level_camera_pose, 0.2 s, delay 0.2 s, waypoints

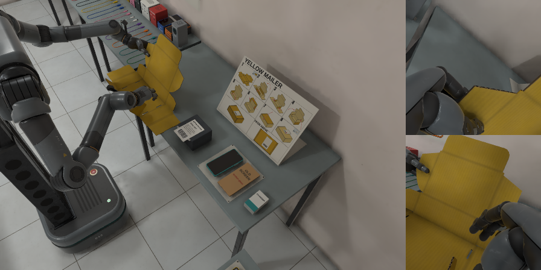R -270 1007 987, -18 91 39, 72 -15 68, 75, tips 17 1 123, 28 92 125, 6 92 125, -17 92 121. L -264 995 1301, 51 16 -84, -72 -45 -53, 0, tips 17 -39 123, 24 -52 125, 6 -53 125, -13 -54 120. Base. Camera 1125, 1 79 61, 100 -1 0
R432752497482591539572485568075t500500500i500500500m500500500r500500500 L434749575551516416428455447000t500500500i500500500m500500500r500500500 B500500500

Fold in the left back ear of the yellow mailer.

R431752509490598517556491582081t500497500i500503500m500503500r500503500 L434749575551517416428455447000t506472487i499515493m500509495r500503499
